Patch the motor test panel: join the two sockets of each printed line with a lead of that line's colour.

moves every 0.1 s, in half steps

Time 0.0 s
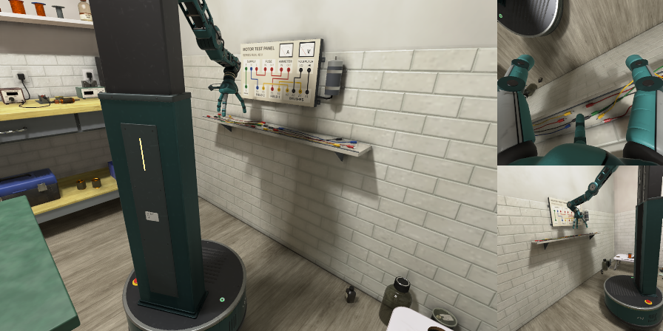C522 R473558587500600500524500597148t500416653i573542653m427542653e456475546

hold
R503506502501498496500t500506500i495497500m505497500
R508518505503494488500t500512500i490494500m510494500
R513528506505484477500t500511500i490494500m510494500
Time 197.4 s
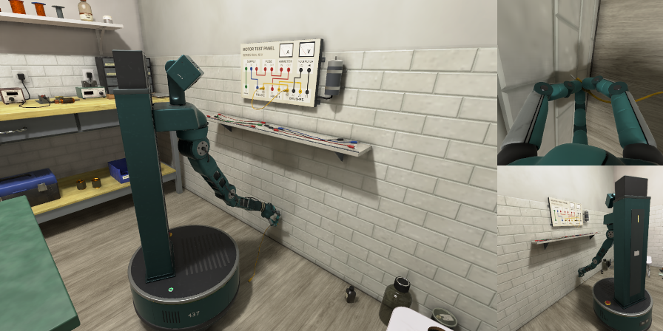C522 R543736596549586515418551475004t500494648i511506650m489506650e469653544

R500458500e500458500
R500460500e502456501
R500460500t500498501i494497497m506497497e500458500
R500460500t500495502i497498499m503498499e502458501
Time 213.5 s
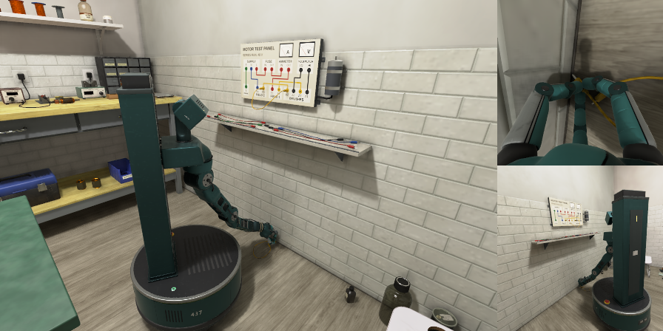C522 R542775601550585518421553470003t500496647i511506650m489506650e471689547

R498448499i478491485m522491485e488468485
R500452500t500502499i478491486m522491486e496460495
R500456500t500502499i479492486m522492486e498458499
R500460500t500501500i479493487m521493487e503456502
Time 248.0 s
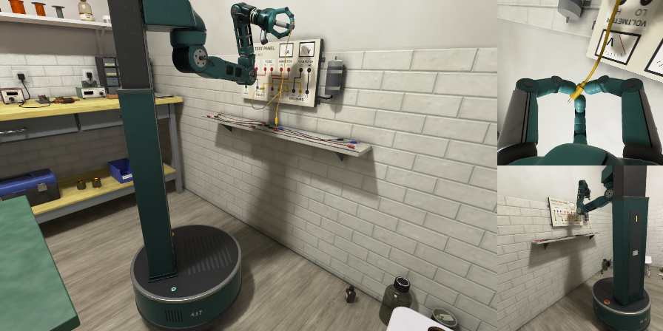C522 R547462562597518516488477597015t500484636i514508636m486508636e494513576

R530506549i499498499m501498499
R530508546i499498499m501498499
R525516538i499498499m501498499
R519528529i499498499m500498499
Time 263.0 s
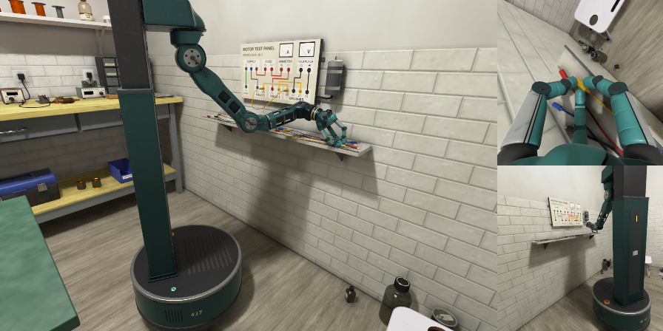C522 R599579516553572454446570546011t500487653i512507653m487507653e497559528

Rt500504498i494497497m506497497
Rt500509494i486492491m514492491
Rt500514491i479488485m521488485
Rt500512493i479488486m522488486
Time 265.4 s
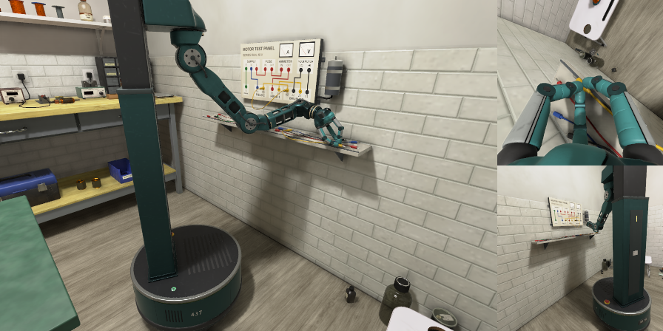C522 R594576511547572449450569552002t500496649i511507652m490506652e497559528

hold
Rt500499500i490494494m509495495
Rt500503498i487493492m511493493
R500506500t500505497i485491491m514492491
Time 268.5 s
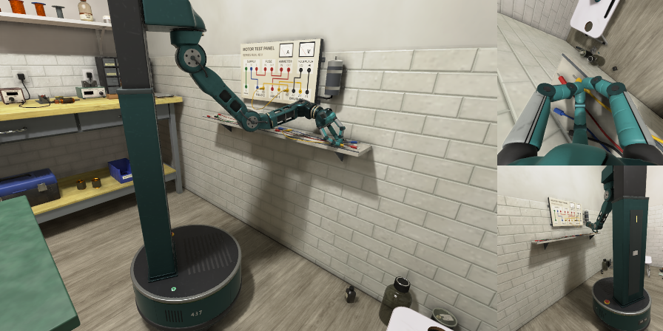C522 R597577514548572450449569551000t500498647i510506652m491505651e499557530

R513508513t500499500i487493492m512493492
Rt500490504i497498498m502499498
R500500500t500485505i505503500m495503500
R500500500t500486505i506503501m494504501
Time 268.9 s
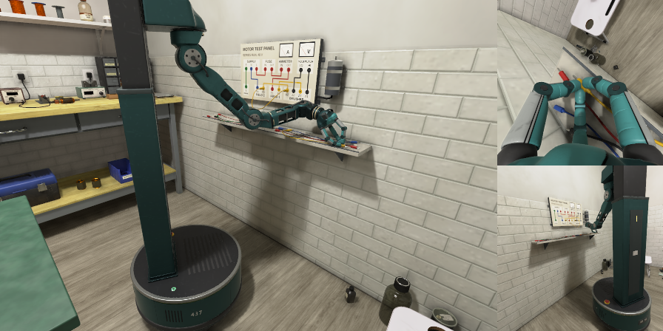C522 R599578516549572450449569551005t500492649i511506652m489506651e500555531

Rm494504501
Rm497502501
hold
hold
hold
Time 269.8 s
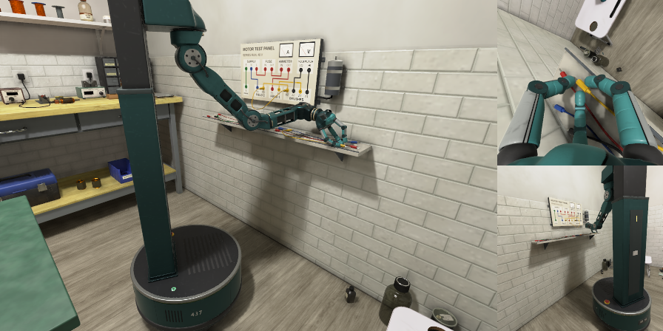C522 R599578516553567448452574547019t500482653i515508652m484509652e499557531

R499508502t500506500i496498500m504498500
R500508500498500499500t500505500i496498500m504498500
R501508498t500502499i499499499m501499499
Rt500506497i492495496m508495496
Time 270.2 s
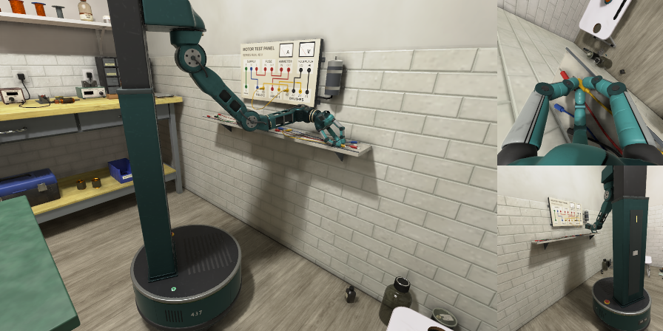C522 R599579516554565447454576545010t500489653i512507653m487507653e498558531

Rt500511494i485491491m515491491
R501506498t500515492i479488487m521488487
Rt500512493i479488486m521488486
Rt500506497i483490489m518490489
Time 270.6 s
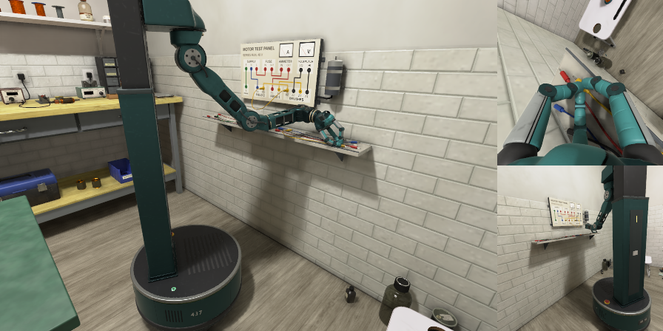C522 R599579516554565447453576545001t500498648i510506652m489506652e498558531

R500504500m517490490
Rt500504498i484491490m516491490
Rm516491491
Rt500503498i485491491m515491491
hold
Ri486492492m514492492
Rt500502498
Rt500502499
hold
Rt500503498
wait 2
R499496497t500502499i487493493m512493493
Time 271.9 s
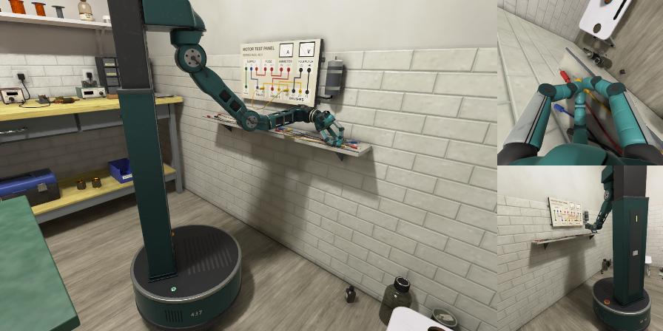C522 R599579516554565447453576545001t500498648i510506652m489506652e498558531

R496490495t500501500i489493494m511494494
R485488486500504500500t500500501i489494494m510494495
R475490476500506500500i490494494m509495495
R478496479i490494495m508495496
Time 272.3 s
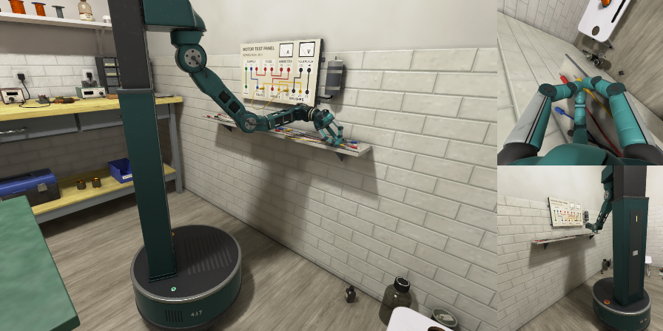C522 R596577514553565446454576546001t500497649i511506652m490506651e496560530

R488502485500502500500
R497508493t500500499i491495495m507496496
R498512499t500499500
R500514500t500494503i498499500m502499501
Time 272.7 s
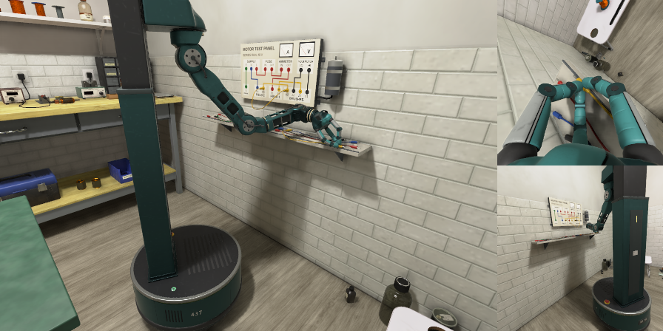C522 R594578512553565445455576547002t500496649i511506652m490506652e494561528

R500516500t500494503i497498500
R500516500
Rm503498500
Ri495497499
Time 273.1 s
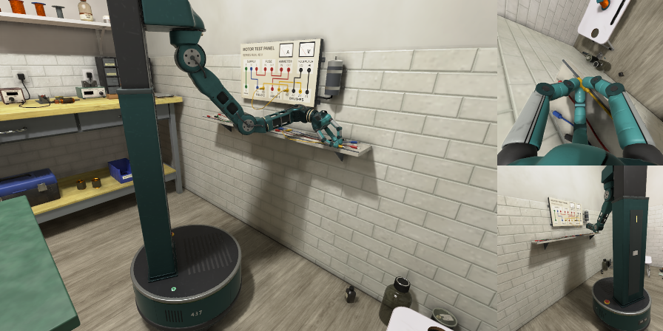C522 R594577512553564445456577547006t500490652i511507654m490506653e494561529

Ri495497498
Ri494497497
Ri494496497m503498499
R501512498i493496497
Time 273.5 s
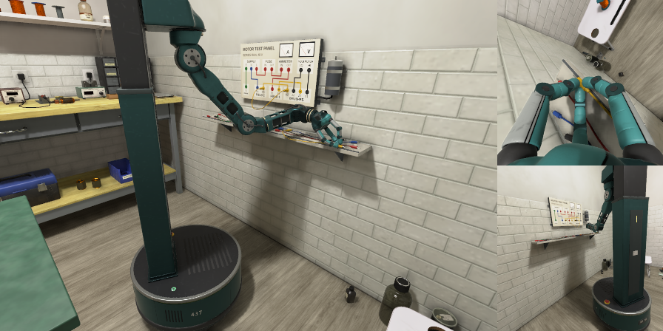C522 R594577512553564445455577546006t500490652i511506654m490506653e494561529

R501506498
R501498498i492496496m504498498
R501492498
Ri491495495m505497497
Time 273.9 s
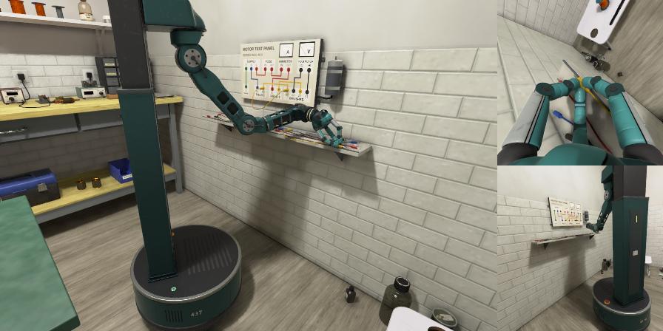C522 R594577512552565445455576547006t500490652i511506654m490506654e494561529

hold
Ri491495495m506497497
hold
Ri491495495m507496497
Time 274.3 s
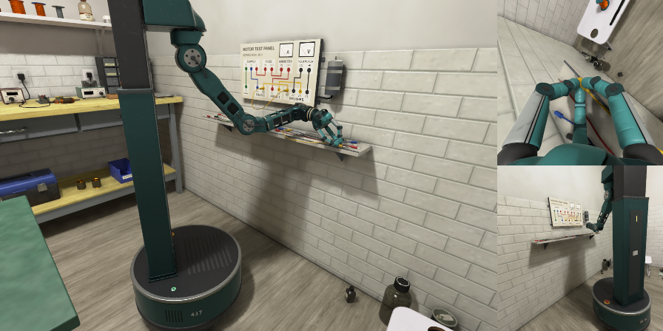C522 R594576512552565445455576547006t500490652i510506653m489506654e495561529

Rm507496496
Ri491495495m508496496
Ri491495494
Ri490494494m508495495
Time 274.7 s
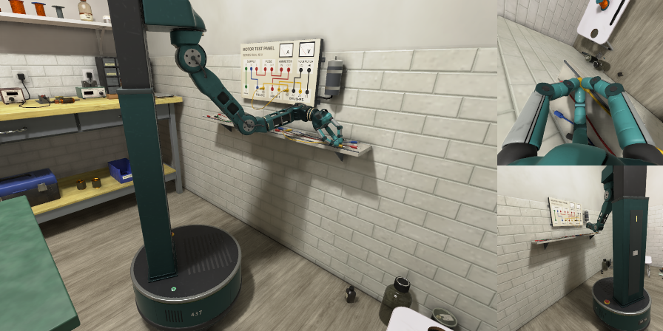C522 R594576512552565445455576547005t500490652i510506653m490506654e495561529

R500504500m509495495
R500508500t500497500i493496495m506496495
R500508500t500494500i496498495m503498495
R500504500i497498495
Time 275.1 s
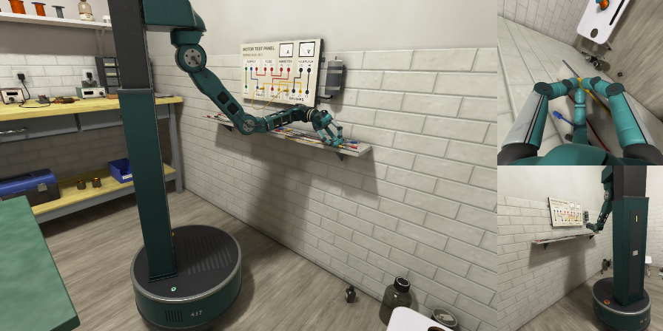C522 R594577512552565445455576547008t500487652i509505652m489506652e494561529

R500504500i498499496m503498496
R500506500i498499498m503498498
Ri498499499m502499499
Ri499499500
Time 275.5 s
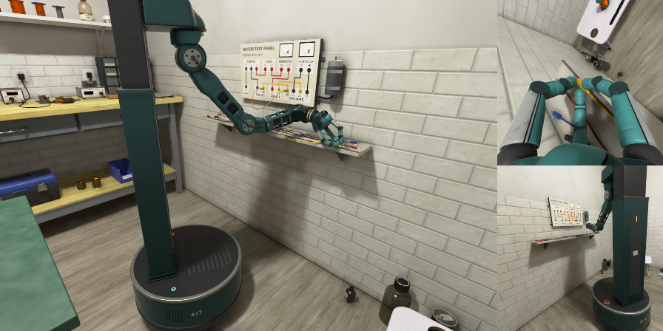C522 R594578512553565445455576547010t500484652i510506650m489506650e494561528

Rt500502500i503502501m498501501
Rt500505500i504502502m497502502
Ri504502502m496502502
Rt500500499i502501502m499501501
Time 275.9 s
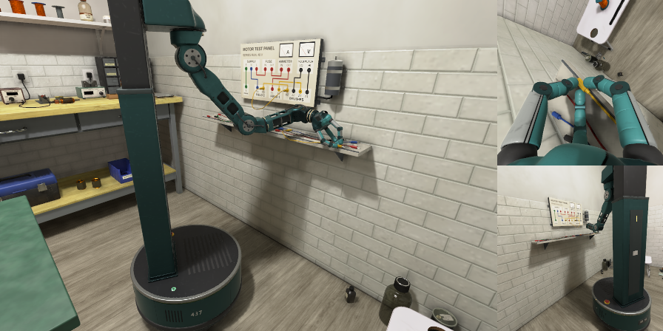C522 R594578512552565445455576547012t500488652i514508651m486508652e494561528

Rt500503498i495497498m506497498
Rt500506497i490494496m510494496
Rt500507497i490494495m511494495
hold
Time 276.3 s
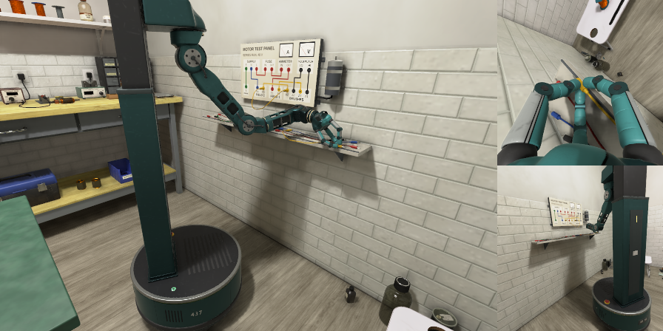C522 R594578512552565445455576547007t500492650i512507652m489507651e494561528

R500500500i491495495m509495495
Ri490495495
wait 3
Rt500502499
hold
hold
R500492500
R500484500m509496495
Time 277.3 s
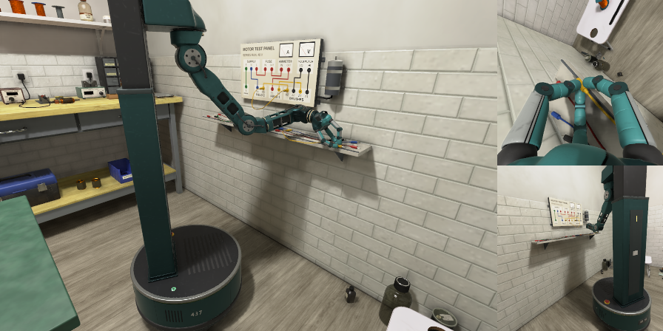C522 R594578512552565445455576547006t500493650i512507651m489506651e494561528

R500474500m510496495
R500470500m510496494
R500474500i490495494m510496494
R500480500i490495494m509496495
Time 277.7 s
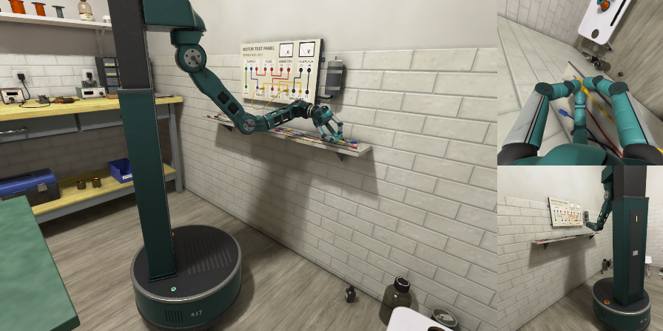C522 R594572512552565445455576547006t500493650i512507651m489506651e495561529

R500488500i490495494m509496495
Ri490495495m510496495
Ri490495495m510496495
Ri490496495m510496495
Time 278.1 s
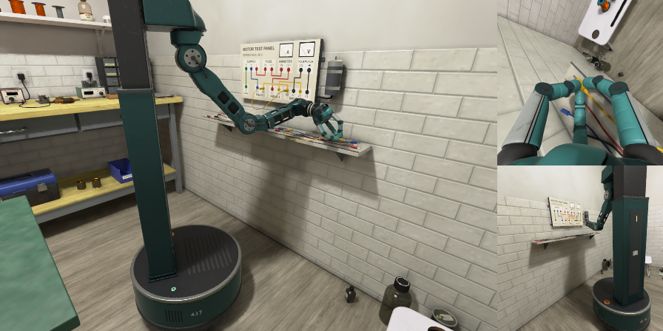C522 R594571512552565445455576547006t500493650i512507651m489506651e495560529

Ri489495494m510496495
Ri489496494m510496495
Ri489496494m510496495
Ri489496494m510497495
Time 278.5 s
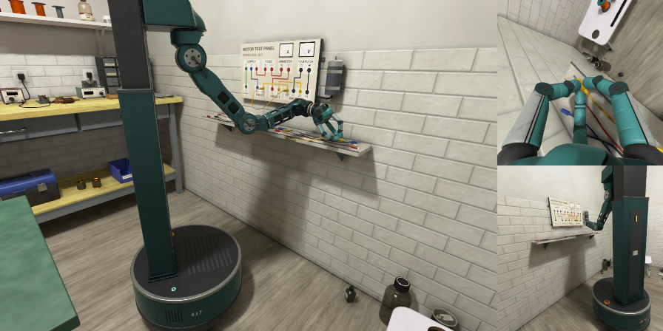C522 R594571512552565445455576547006t500493650i512507651m489506651e495560529

R498498499501500498500i490496495m510497495
R496490499506500494500i490496495m510497495
R493476500515498488500i489496495m510497495
R487454498528496475500i489496495m510497495
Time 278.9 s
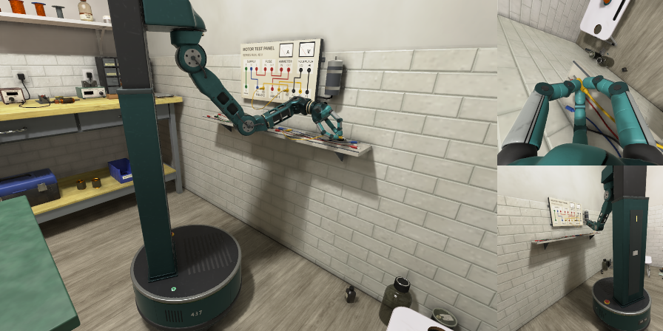C522 R593567512557566451459575552006t500493650i512507651m489506651e494562528

R478434497539494466500i489496494m510497495
R468412498551490459500i489496494m510497495
R461396498557486456500i489496494m510497495
R458386502560480460500i489496494m510497495
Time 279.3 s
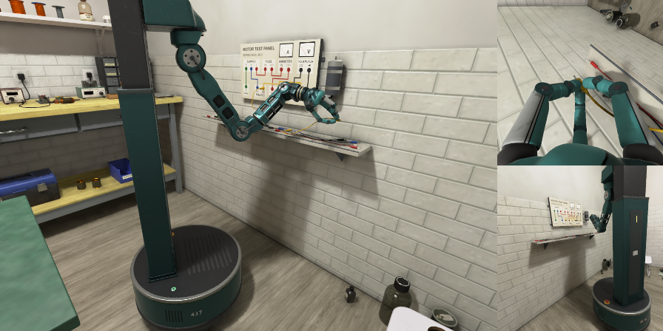C522 R587548513579558481474560576006t500493650i512507651m489506651e488567523

R461380505558476466500i489496495m510497495
R463378509552472475500i489496495m510497495
R467378514546468480500i489496495m510497495
R470378516538466486500i489496494m510497495
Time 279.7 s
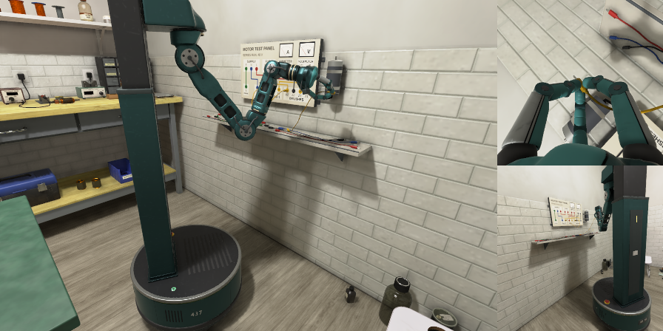C522 R580525515588545515467537587006t500493650i512507651m489506651e494564517

R472378517528464490500t500501500i489496494m510497495
R474378519520464491500i489496494m510497495
R472378520512464493500i489496494m511497495
R469380523507464493500i489496494m511497495
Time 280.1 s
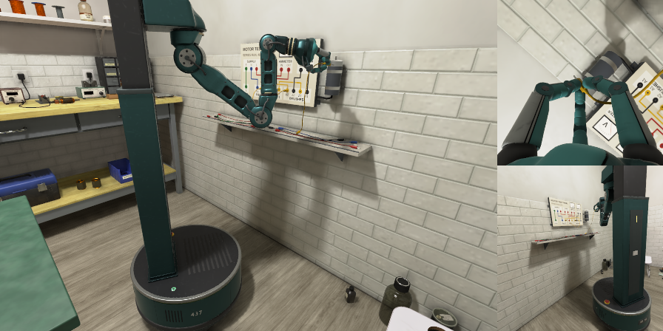C522 R574498520583535543447526581006t500492650i512507651m489506651e510549509

R461388530503464492500i489496494m511497495
R451410542497460491500i489496494m511497495
R443436554492454490500i489496494m511497495
R439476565488452492500i489496494m511497495
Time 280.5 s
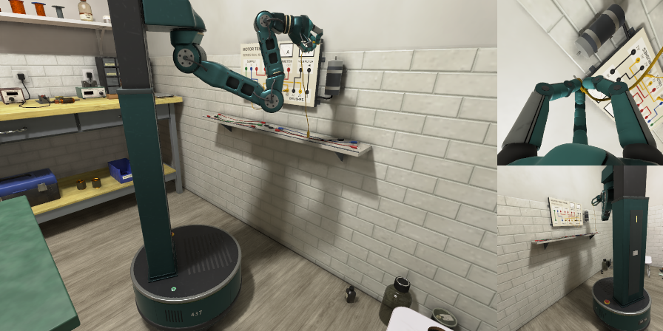C522 R562478531567531568426533558006t500492650i512507651m489506651e520532502

R437512574483452494500i488496494m511497495
R446548579480454494500i488496494m511497495
R456572581477456495500i488496494m511497495
R469586580477458495500i488496494m511497495
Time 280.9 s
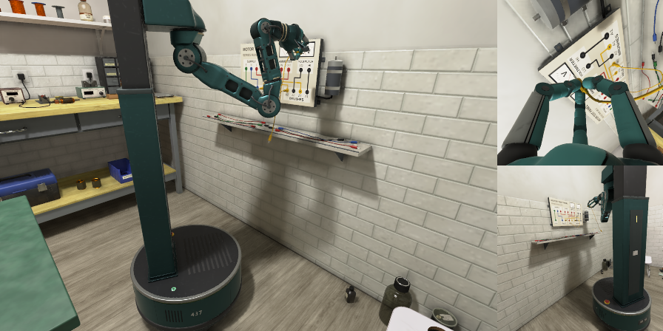C522 R550489548544541580413543526006t500492650i512507651m489506651e518537505

R483592577478462490500i488496494m511497494
R500596574478466486500i488496494m511497494
R512598570479470484500i488496494m511497494
R523600560483476482500i489497494m511498495
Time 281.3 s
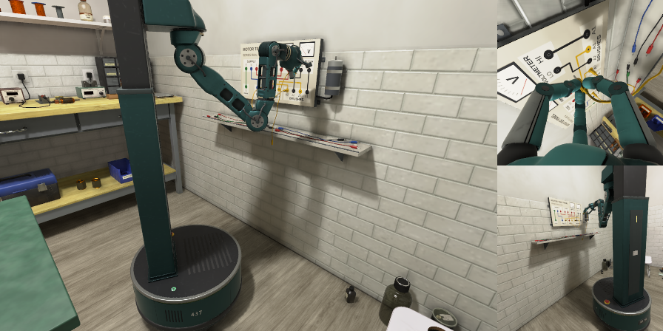C522 R549507562530549582415552500006t500492650i512507651m489506651e506553514

R528598552486482481500i488497494m511498495
R530584541489490483500i488496494m511498495
R526568534493496486500i488496494m511498495
R519546526497498491500i488496494m511498495
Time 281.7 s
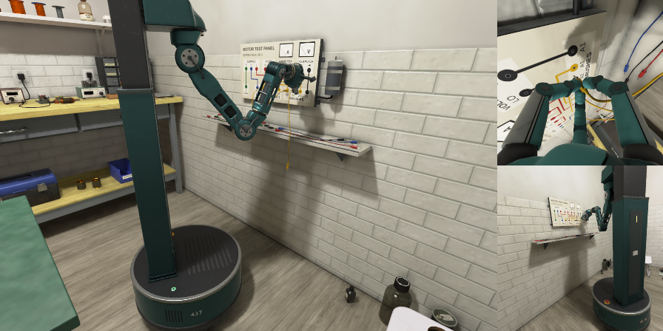C522 R556527572529553580423562487006t500492650i512507651m489506651e494564518

R510526521498500496500i488496494m511498495
R504512512i488496494m511498495
Ri488496494m511498495
Ri488496494m511498495
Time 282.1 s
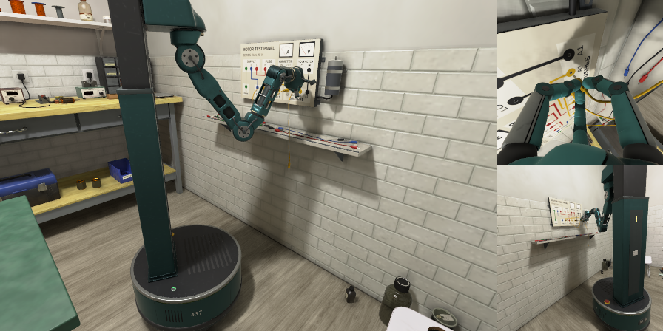C522 R557530574529553580423563486006t500492650i512507651m489506651e491566519

Ri488496494m511498495
Ri488496494m511498495
Ri488496494m511498495
Ri488496494m511498495
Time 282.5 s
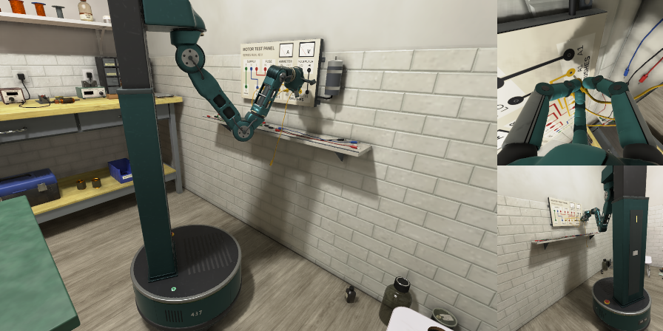C522 R557529574529553580423563487006t500492650i512507651m489506651e491566519

Ri488497494m511498495
Ri488497494m511498495
Ri488497494m511498495
Ri488497494m511498495
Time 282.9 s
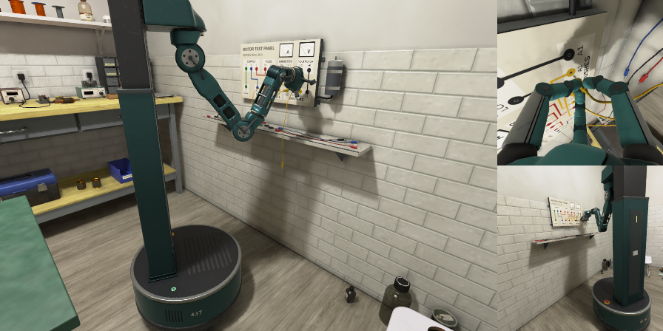C522 R557529574529553580423563487006t500492650i512507651m489506651e491566519

Ri488497494m511498495
Ri487497494m511498495
Ri487497494m511498495
Ri488497494m511498495
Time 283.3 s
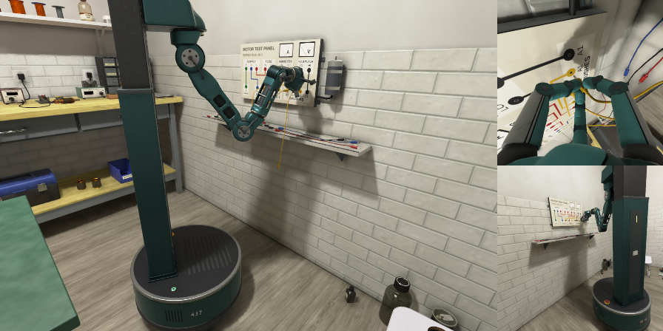C522 R557529574529553580423563487006t500492650i512507651m489506651e491566519

Ri488497494m511498495
Ri487497494m511498495
Ri487497494m511498495
Ri488497494m511498495
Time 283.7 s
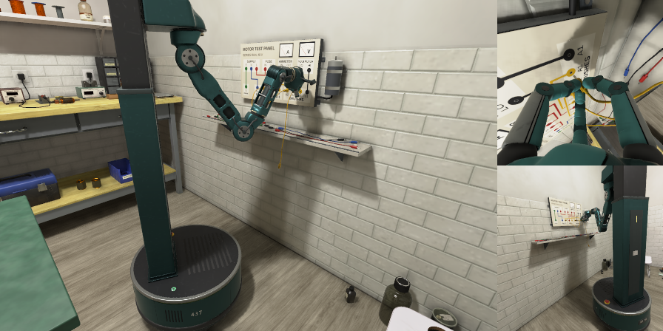C522 R557529574529553580423563487006t500492650i512507651m489506651e491566519

Ri488497494m511498495
Ri487497494m511498495
Ri487497494m511498495
Ri487497494m511498495
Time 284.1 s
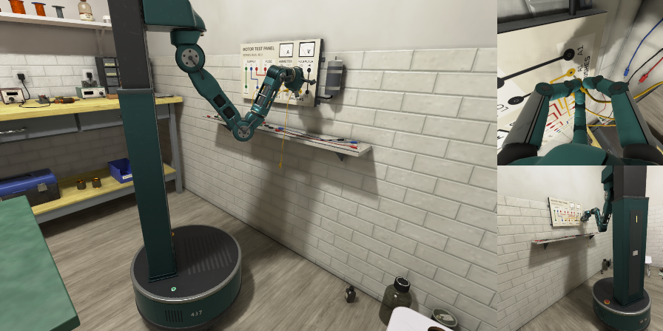C522 R557529574529553580423563487006t500492650i512507651m489506651e491566519

Rt500501500i487497494m511498495
Ri487497494m511498495
Ri487497494m511498495
Ri487497494m511498495
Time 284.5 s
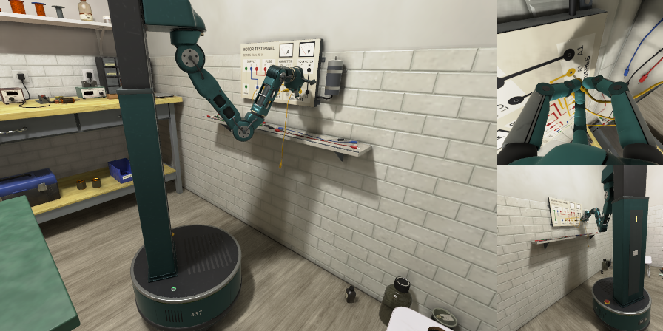C522 R557529574529553580423563487006t500492651i512507651m489506651e491566519

Ri487497494m512498495
Ri487497494m512498495
Ri487497493m512498494
Ri487497493m512498494
